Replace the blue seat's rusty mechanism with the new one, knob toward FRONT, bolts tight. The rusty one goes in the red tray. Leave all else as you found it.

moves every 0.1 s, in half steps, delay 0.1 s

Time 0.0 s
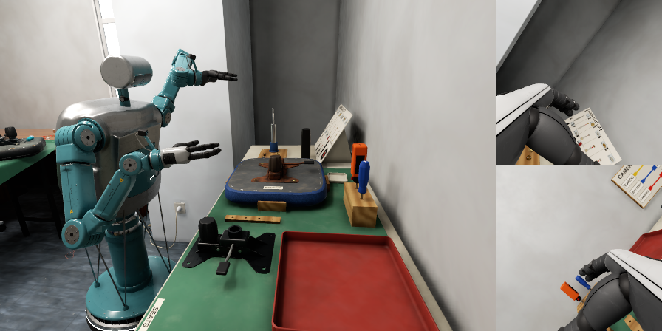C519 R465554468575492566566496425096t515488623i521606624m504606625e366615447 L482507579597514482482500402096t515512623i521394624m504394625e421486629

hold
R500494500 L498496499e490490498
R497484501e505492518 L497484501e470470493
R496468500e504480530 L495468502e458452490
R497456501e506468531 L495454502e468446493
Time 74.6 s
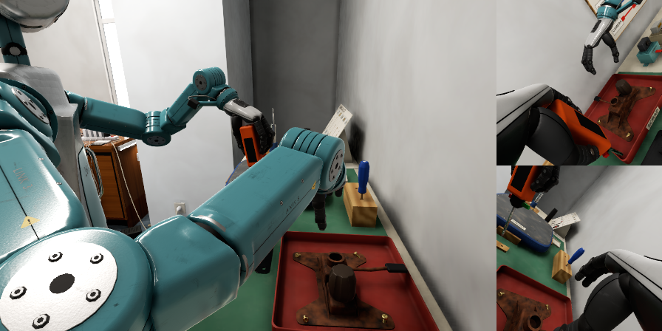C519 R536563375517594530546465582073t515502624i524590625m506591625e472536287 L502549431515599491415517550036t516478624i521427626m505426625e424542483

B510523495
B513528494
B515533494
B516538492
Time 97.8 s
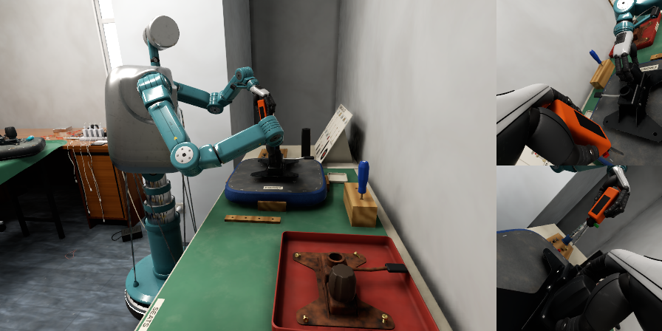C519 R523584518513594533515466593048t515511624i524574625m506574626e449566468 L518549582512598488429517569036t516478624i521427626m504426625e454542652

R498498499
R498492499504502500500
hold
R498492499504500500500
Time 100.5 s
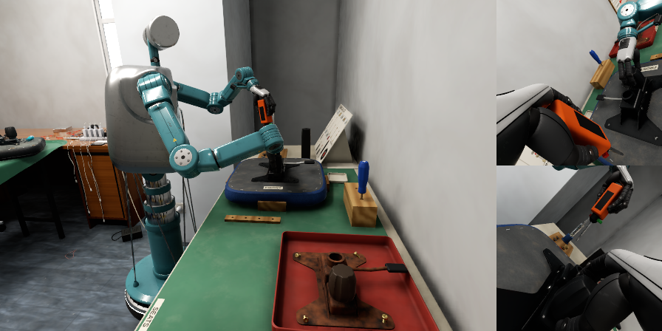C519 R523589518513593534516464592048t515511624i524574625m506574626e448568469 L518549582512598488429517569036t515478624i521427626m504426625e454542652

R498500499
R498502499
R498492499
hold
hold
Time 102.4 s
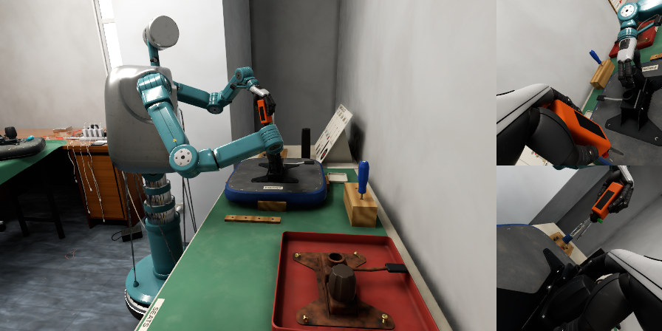C519 R523589518513593534516464592074t516501625i524590626m506589625e448567469 L517549583512598488429517568036t515478624i521427626m504426625e454542652

hold
Rt500502500
Rt500501500
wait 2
R500480500 L500488500
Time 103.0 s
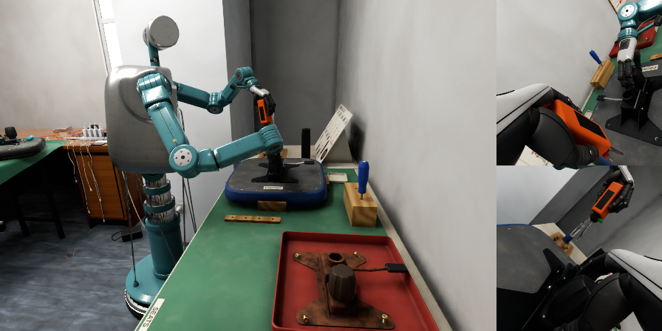C519 R523589518513593534516464592073t515502624i524591626m506591625e448567469 L517549583512598488429517568036t516478624i521427626m504426625e454542652

R500458500 L500476500
R500438500 L498466499
R501428494500502500500 L497464501
R507430475499514502500 L495460507
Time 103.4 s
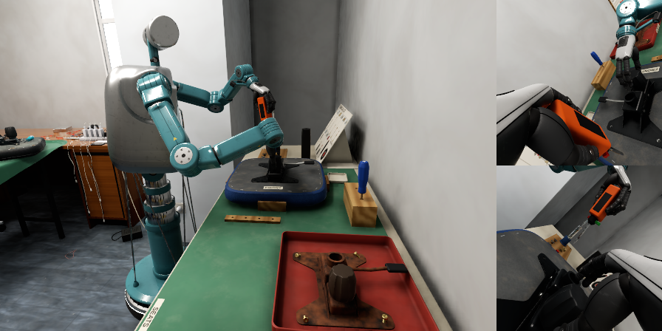C519 R523580518513593534516464592073t515502624i524591626m506591625e450564467 L517544583513598488429517569036t516478624i521427626m504426625e455539651

R512444457499528506500 L491456516500498500500
R516466444499536508500 L480466531500496500500
R520486441498538510500 L470478544500496500500
R520494441498538510500 L465490555500496500500
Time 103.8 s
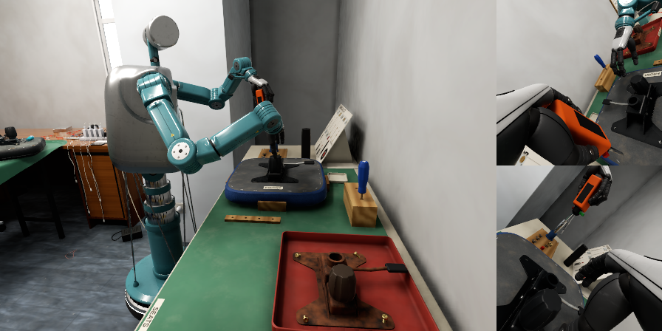C519 R526570508516594530536466587073t515503624i524591626m506591625e448560462 L514537587513598488428518567036t516478624i521427626m504426625e454537656

R520496441499538508500 L463494558500494500500
R518496438497538507500 L462496557498494499500
R520496439497538507500 L462498557500494500500
R520496441496538509500 L462498556500496500500
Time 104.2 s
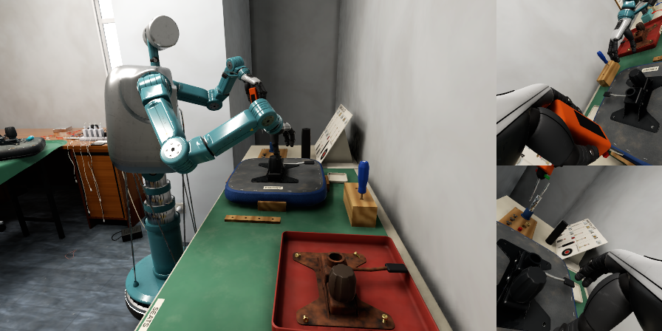C519 R531569495517596524561471574073t515503624i524591626m506591625e445558458 L507536599514598488426519564036t516478624i521427626m504426625e448540666

R520496439496540509500 L462496556500496500500
R518496438496540509500 L462498557500494500500
R520496441499538508500 L463498558500494500500
R520496439497538507500 L464498556500494500500
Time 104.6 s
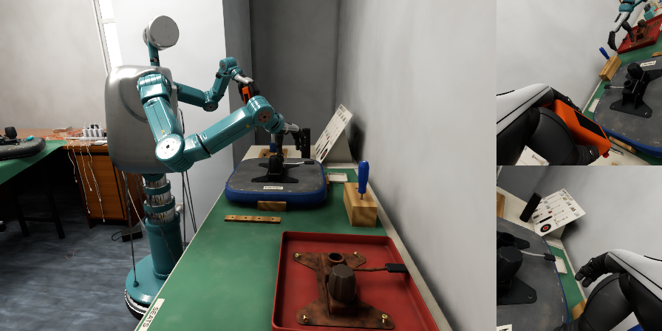C519 R535568481516597517583477551073t515503624i524591626m506591625e444555455 L498536613515598488423519561036t516478624i521427626m504426625e439542676

R520498439496538509500 L464496556500494500500
R520500439496538509500 L462498557
R520502439497538507500 L462498557500496500500
R520502439497540507500 L462498556500494500500
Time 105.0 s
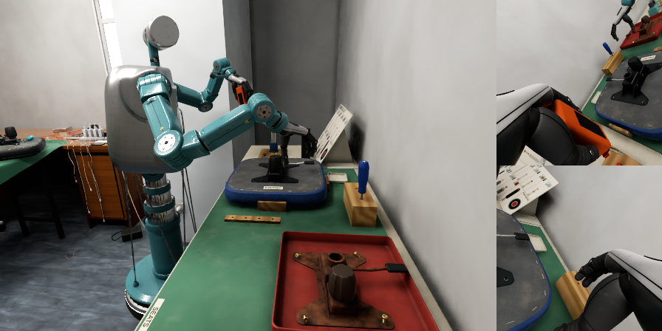C519 R539568469514598512594483530073t515503624i524591626m506591625e445552453 L491536623516598488421520558036t516478624i521427626m504426625e429543684

R520504439496540509500 L462496556500494500500
R520504441496538509500 L462496557500494500500
R520504441497538507500 L463498558500494500500
R520502439497538507500 L462498556
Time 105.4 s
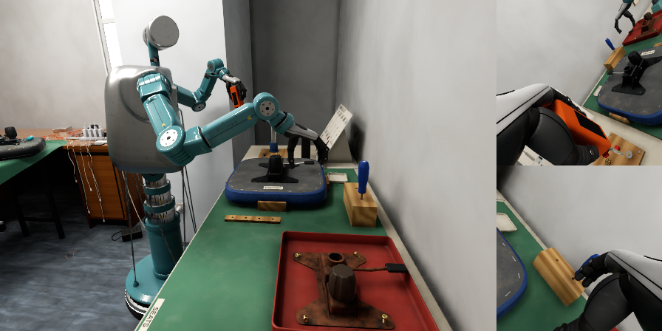C519 R544569454509599506600491498073t515503624i524591626m506591625e448549452 L482536637517598489418521554036t516478624i521427626m504426625e416542692

R522502440496538509500 L463498554500496500500
R522504440496538509500 L467498551500494500500
R520504439496538509500 L471498546
R520504439497538507500 L474496539499496502500
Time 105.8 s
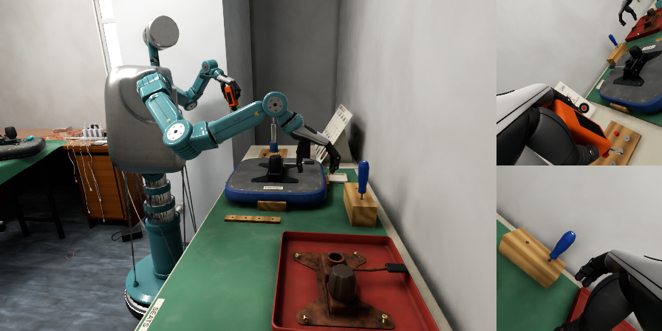C519 R548570443504600502597497474073t515503624i524591626m506591625e455544454 L475535646518598489417521552036t516478624i521427626m504426625e402540697

R518502445497536507500 L479498532
R513502466498522505500 L487498520500498500500
hold
hold
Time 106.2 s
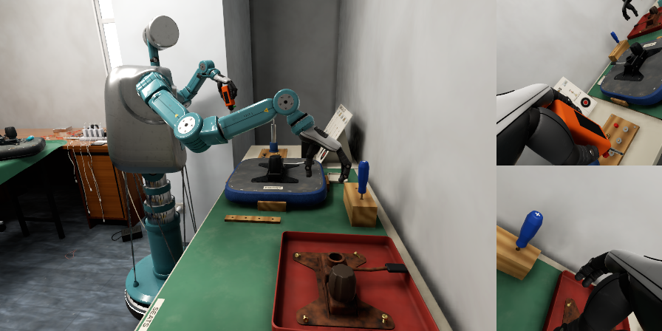C519 R551570434500600501589501455073t515503624i524591626m506591625e460541456 L472535652518598489416521550036t516478624i521427626m504426625e397540698

hold
R500500500
hold
R501502498
hold
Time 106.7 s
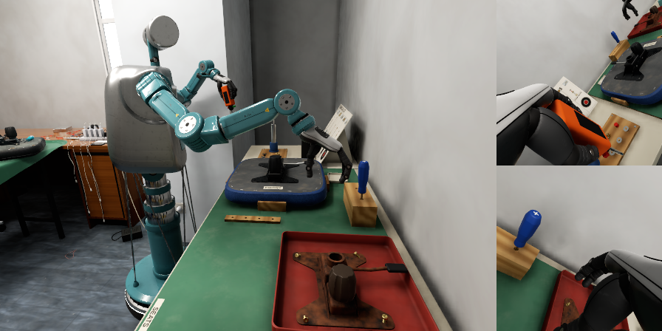C519 R551570434500600500590500456073t515503624i524591626m506591625e460542456 L472535652518598489416521550036t516478624i521427626m504426625e397539698

hold
hold
B499497501
B496488504
B492476509
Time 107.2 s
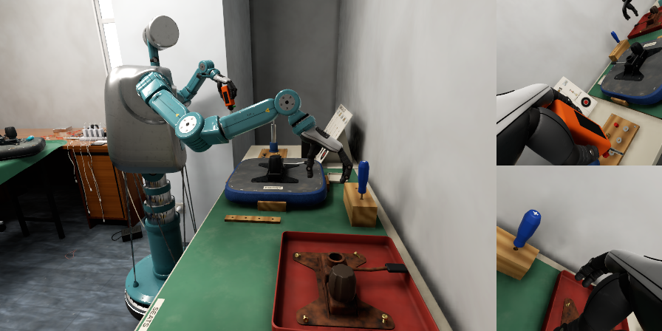C519 R552570433500600500590500456073t515503624i524591626m506591625e461542455 L471536651518598489416521550036t516478624i521427626m504426625e396540696

B488464514
B485454518
B483446520
B482442521
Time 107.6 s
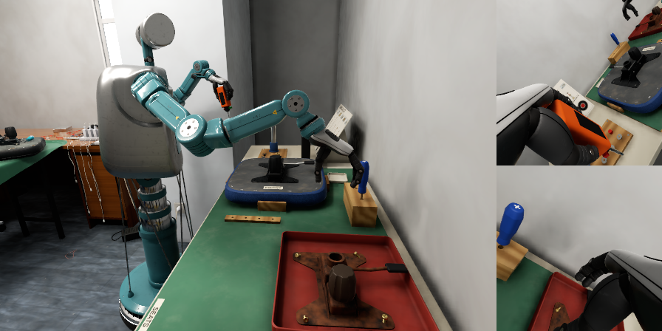C519 R558570419500600500592500461073t515503624i524591626m506591625e465542439 L465535632519598490413521545036t516478624i521427626m504426625e388540677

B482440522
B483442522
B484447521
B485454518
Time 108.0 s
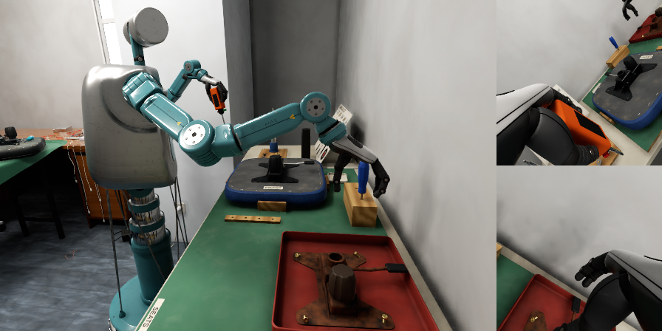C519 R565571406500600500594500467073t515503624i524591626m506591625e472541418 L460535613519598492411521540036t516478624i521427626m504426625e380540650

B488464514
B492475509
B496487505
hold
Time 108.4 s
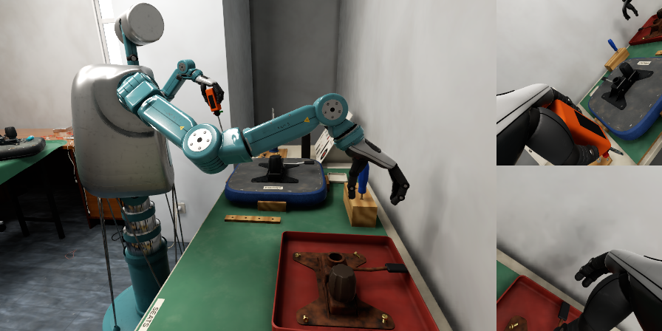C519 R569571399500600501595500470073t515503624i524591626m506591625e476541408 L458535602519598492409521537036t516478624i521427626m504426625e376540637

hold
hold
hold
hold
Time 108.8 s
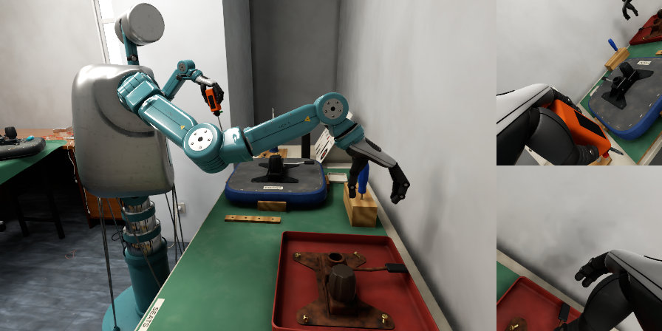C519 R569571399500600500595500470073t515503624i524591626m506591625e476542408 L457535603519598492409521537036t516478624i521427626m504426625e376539638

hold
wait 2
Rt500498500i499503500m500493499
Rt500494500i496508500m499477490
Rt500489499i494512499m499458469
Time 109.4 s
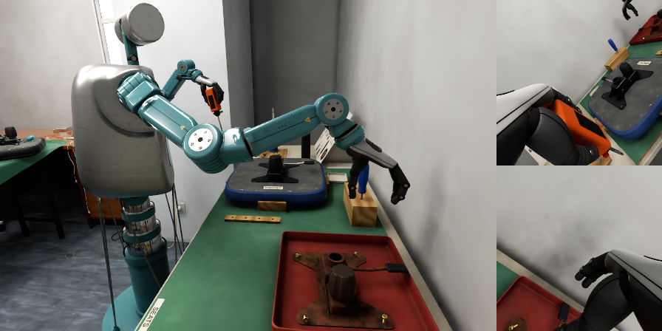C519 R569571399500600500595500470073t515500625i522595626m506580622e476542408 L457535603519598492409521537036t516478624i521427626m504426625e376540638

Rt500488498i493511498m500463455
Rm501480463
hold
Rm501499494
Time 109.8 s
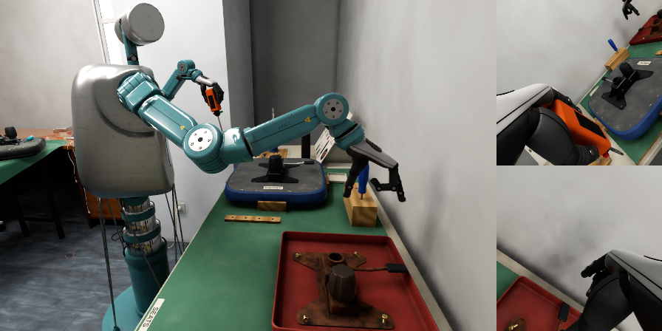C519 R569571399500600500595500470071t515489623i516606624m506544576e476542408 L457535603519598492409521537036t516478624i521427626m504426625e376540638

Rm500500498
hold
R500504500500498500500t500510502i499496501
R498514504496488498500t500515502i499491502
R497524507492480499500t501516497i500486502
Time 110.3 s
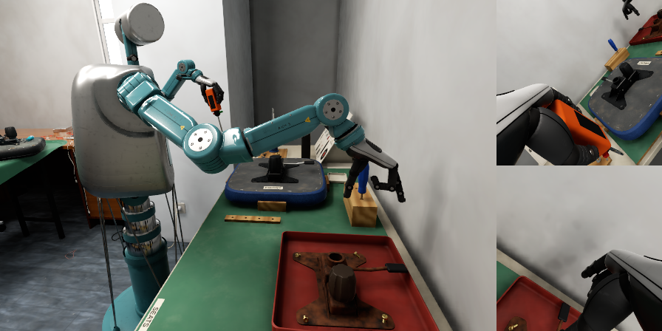C519 R569572400500600499596500473061t515496624i515601625m506544575e476542408 L457535603519598492409521537036t516478624i521427626m504426625e376540638

R497530507492476499500t500513492i500486496
R497530507492474499500t500512485i500489493
R497530507492476499500t500509486i500490486
R495530507492476499500t501511490i501489486
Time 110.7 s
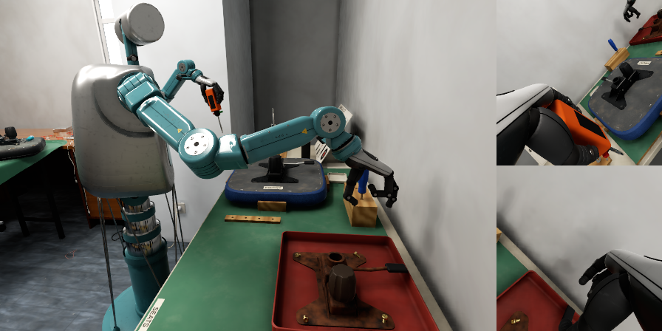C519 R568579401502600492600497493032t516515609i515581614m506544575e473545407 L457535603519598492409521537036t516478624i521427626m504426625e376540638

R497530507492476499500t502511495i502490490
R497528507492476499500t501508498i501491496
R497530507492476499500t501508500i501494499
R495530507492476499500i501495500
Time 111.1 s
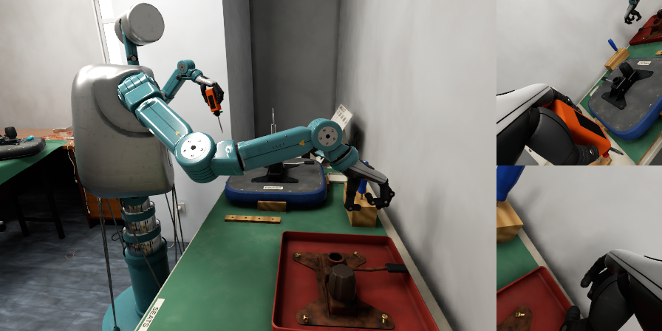C519 R568584402505599487600496509017t517525606i517571608m506544575e471547406 L457535603519598492409521537036t516478624i521427626m504426625e376540638

R495530507492476499500i501495500
R497530507492476499500t499496499i500496499m500500499
R497530507492474499500t500495500i500499500
R495530507492476499500t500501500i500499500
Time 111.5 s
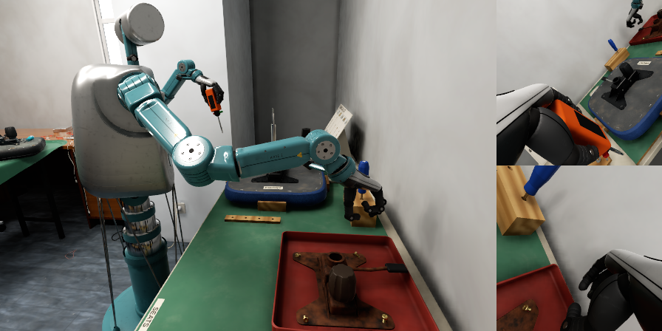C519 R567590404509598482596496527015t517525606i517566607m506544574e469548406 L457535603519598492409521537036t516478624i521427626m504426625e376540638

R495530507492476499500t501504499i501495499m500500499
R497530507492476499500t500500499i500499500m500499500
R497530507492476499500t500501500i500499500m500500501
R495530507494476499500i499502501
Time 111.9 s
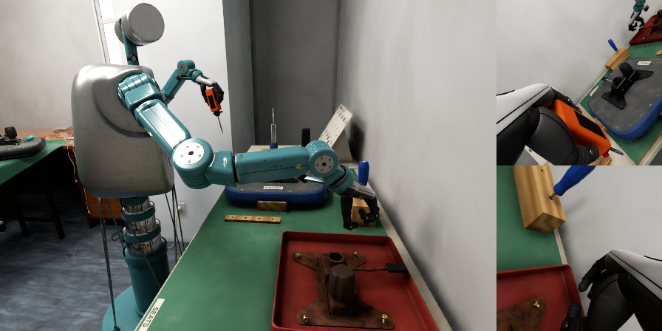C519 R567597405513597478590498543012t517527606i518565607m506543574e468550406 L457535603519598492409521537036t516478624i521427626m504426625e376540638

R495528507494476499500
R497526507492478499500
R498522505494482499500
R497518503496486498500
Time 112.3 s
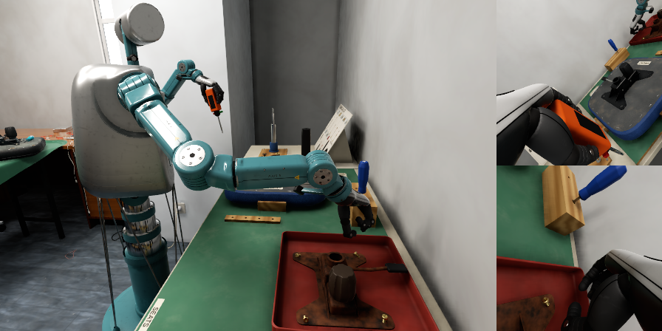C519 R566602406517595476582500557011t517528606i517566608m506544574e469551408 L457535603519598492409521537036t516478624i521427626m504426625e376540638

R499510502498492499500
hold
hold
R500516500501510498500
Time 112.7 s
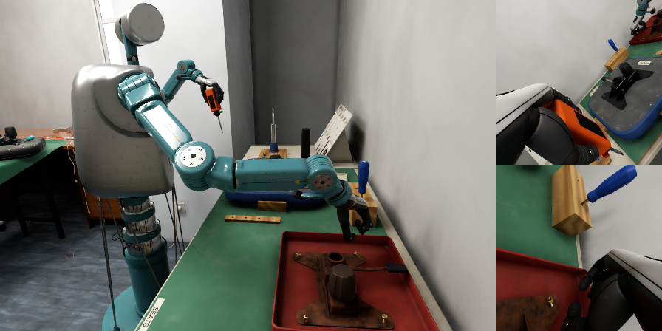C519 R566604407519595476580500560011t517528606i517566608m506544574e469552408 L457535603519598492409521537036t516478624i521427626m504426625e376540638

R500532500502522496500
R501542503502526496500
R502542501500522496500
R502538501499514497500
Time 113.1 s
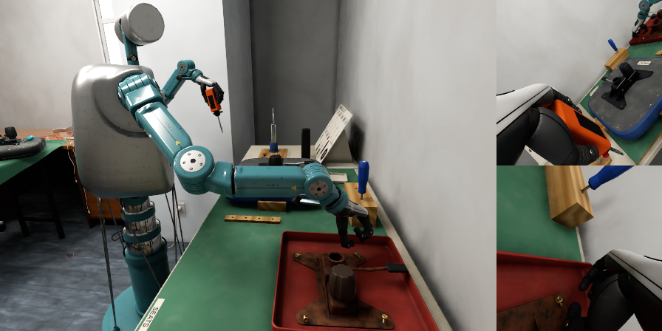C519 R566611407517595474588497547011t517528606i517566608m506544574e467556410 L457535603519598492409521537036t516478624i521427626m504426625e376540638

R500530500
R500522500
R501516498
R500508500
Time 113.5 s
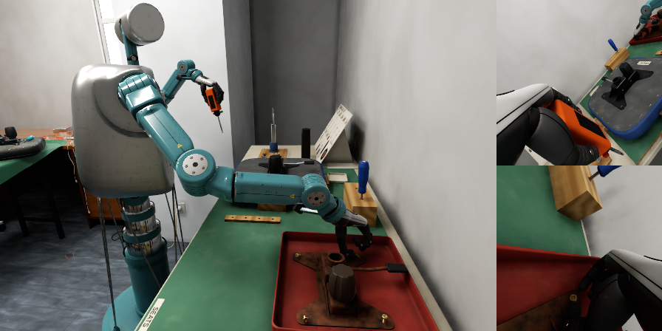C519 R566617407516595473590497545011t517528606i517566608m506544574e468557413 L457535603519598492409521537036t516478624i521427626m504426625e376540638

hold
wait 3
R500502500
R500504500
R500504500
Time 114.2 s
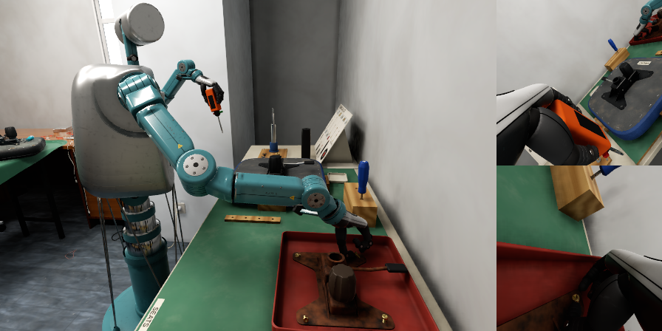C519 R566617407517595473589497545011t517528606i517566608m506544574e468558413 L457535603519598492409521537036t516478624i521427626m504426625e376540638

R500504500
R500504500
R500504500
R498504499
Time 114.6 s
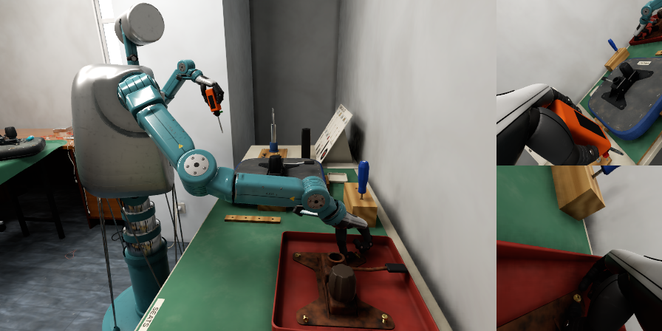C519 R566618407517595473589497545011t517528606i517566608m506544574e468558413 L457535603519598492409521537036t516478624i521427626m504426625e376540638

Rt501500500
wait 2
R500502500t501504501i501495500
hold
Ri501495500
R499504497t500502500i500495500
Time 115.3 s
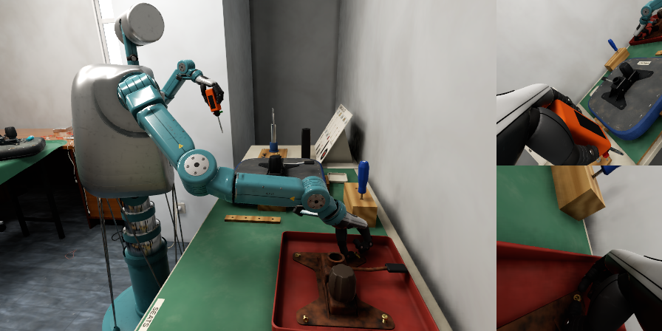C519 R566618407517595473589497545006t518532607i518562608m506544574e468558413 L457535603519598492409521537036t516478624i521427626m504426625e376540638

Rt500502500i500495500
Rt500502500i500495500
Rt500502500i501495500
Rt500498500i500499500
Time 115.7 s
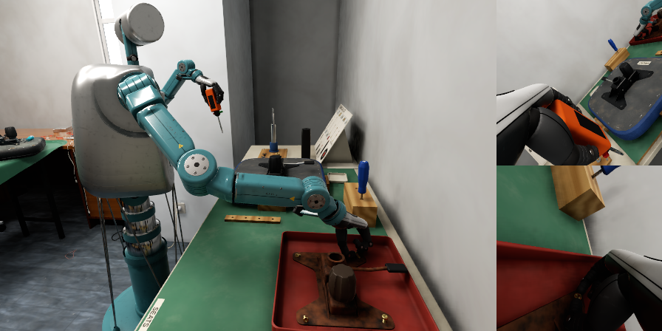C519 R566618407517595473589497545001t517534607i518557608m506544574e468558413 L457535603519598492409521537036t516478624i521427626m504426625e376540638

Rt500499499m500500499
Rm500500497
Rt500502500i500499500
Rm500500498
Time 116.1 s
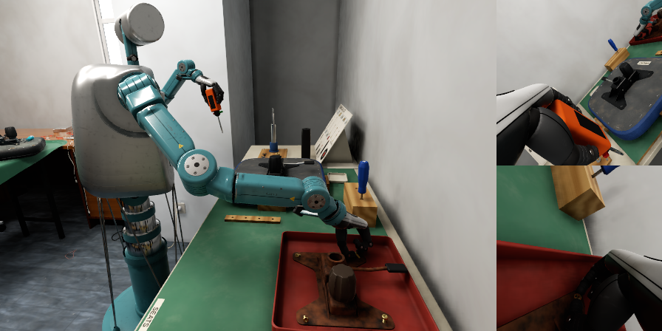C519 R566618407517595473589497545002t517533606i519557607m506544572e468558413 L457535603519598492409521537036t516478624i521427626m504426625e376540638

Rm500500498
hold
hold
R498498499
R498494499
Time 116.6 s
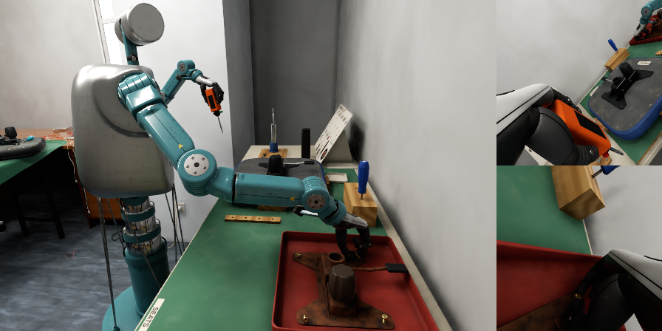C519 R566618407517595473589497545001t517534606i519557608m506544570e468558413 L457535603519598492409521537036t516478624i521427626m504426625e376540638

R500488500t501501499i500498499
R500482500
R501478498
R501478498i500499500
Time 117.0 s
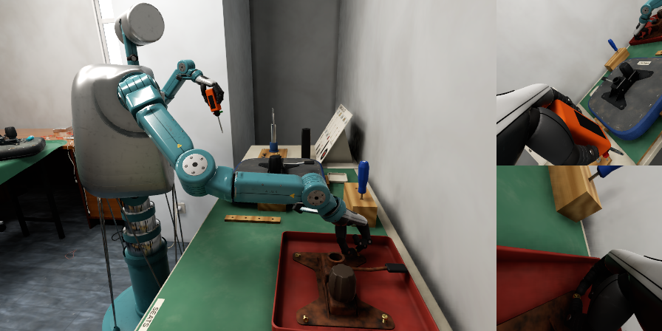C519 R566614407517595473589497545001t518534606i519556608m506544570e467557411 L457535603519598492409521537036t516478624i521427626m504426625e376540638

R500486500
hold
R500500500
hold
R500498500
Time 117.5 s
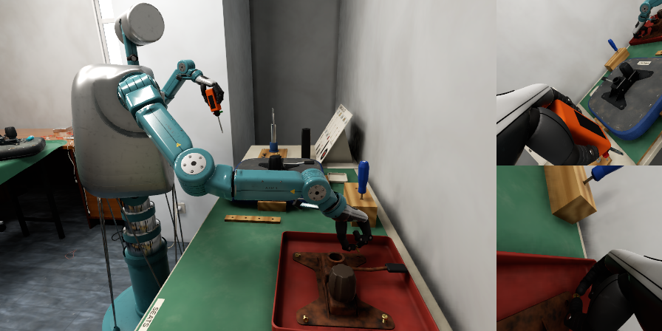C519 R566613407517595473589497545001t518535606i519556608m506544570e467556411 L457535603519598492409521537036t516478624i521427626m504426625e376540638

R500488500
R498478499
R498466499502500501500
R497454501506500501500
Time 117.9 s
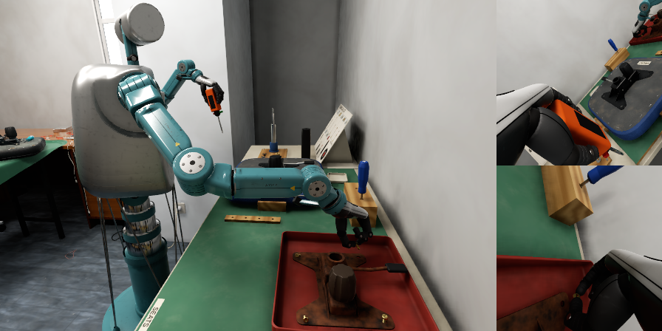C519 R566608407516595473589497545001t518535606i519556608m506544570e467555409 L457535603519598492409521537036t516478624i521427626m504426625e376540638

R492440508512498503500
R487428514518498504500t500501500i501498499
R480414520525496507500
R475406528532494507500
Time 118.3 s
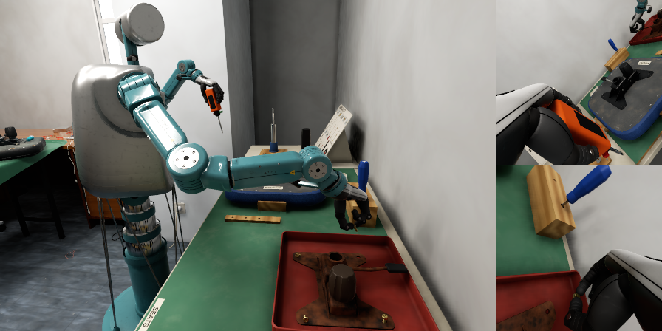C519 R563594410514598485589494545000t518534606i519556608m506544570e465550404 L457535603519598492409521537036t516478624i521427626m504426625e376540638

R471410542533494506500
R468422558530494502500
R464444576522494499500t500501500
R462466592516494494500
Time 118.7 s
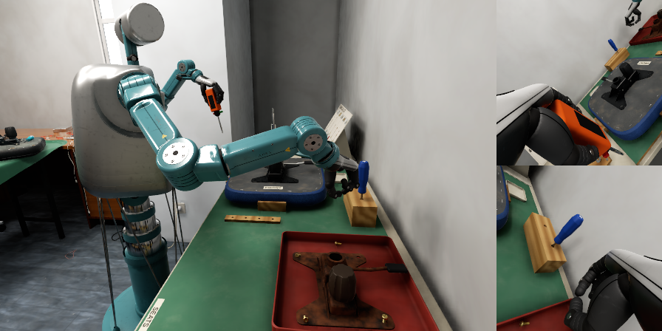C519 R557577423513599506587486547000t518535606i519554607m506544570e461548400 L457535603519598492409521537036t516478624i521427626m504426625e376540638

R468482582510494493500t500505500i500496500m500500504
R483492543
hold
Rt500504500i500499500
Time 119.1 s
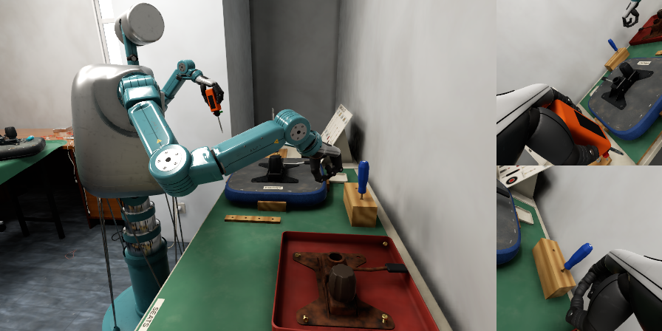C519 R552575433516598510585481549000t518539606i519552608m506544574e458551400 L457535603519598492409521537036t516478624i521427626m504426625e376540638

R500500500500500500500
Rt500500499
Rt500500499i500497499m500500499
Rm500500498
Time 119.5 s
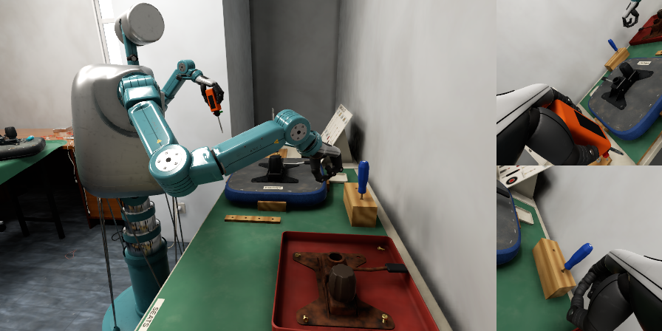C519 R552575434516598510585481549000t518539606i519552608m506544574e458551400 L457535603519598492409521537036t516478624i521427626m504426625e376540638

Rm500500497
hold
R499500497 B500499501
R495500496500502500500 B499498503
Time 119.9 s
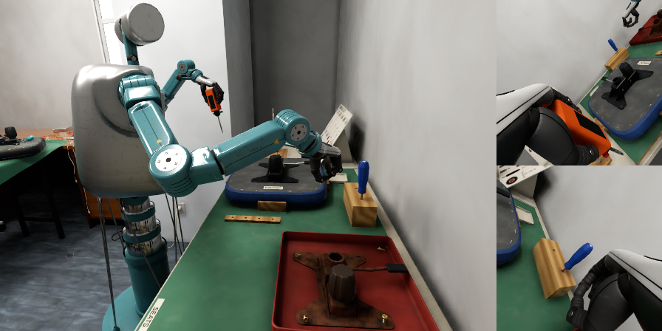C519 R552575433516598510585481549000t518539606i519551608m506544571e458551400 L457535603519598492409521537036t516478624i521427626m504426625e376540637

R492500492 B499497506
R488500488500504500500 B499495509
R486500487500504500500m500500499 B498494511
R485500485500506500500 B498492513
